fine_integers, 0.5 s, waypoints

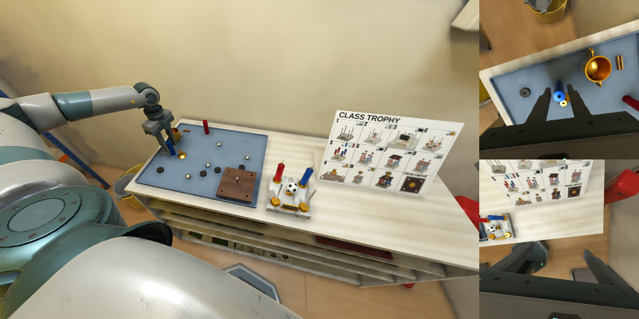R 527 -371 356, 0 0 -100, 0 -100 0, 128. L 458 595 63, 0 0 -100, 99 11 0, 42. Head 28 49. Camera 123 37 602, 58 31 -75, 47 -88 0
52718,-37053,35561,31408,-1,-33,12800,45850,59494,6301,20916,23419,-32,4246,4852,8500

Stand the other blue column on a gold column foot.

52697,-37077,35565,31413,1,-32,12800,45858,59502,6200,20905,23411,-20,0,4848,8498
